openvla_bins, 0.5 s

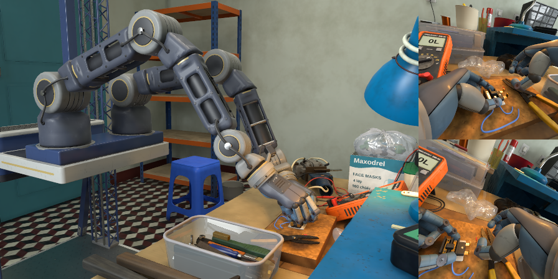R 198 172 735, 39 85 34, 60 4 -80, 16, tips 14 20 90, 14 59 91, 6 36 62, -8 34 55. L 205 181 795, -34 65 -69, -90 -2 42, 10, tips 14 -23 104, 14 -54 106, 5 -38 53, -8 -37 46. Camera 931, 0 -99 -17

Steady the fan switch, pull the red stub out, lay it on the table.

129 136 131 95 82 169 48 128 128 128 128 127 128 128 128 128 128 128 128 130 129 133 128 128 128 0 128 125 127 128 130 127 128 128 128 128 128 128
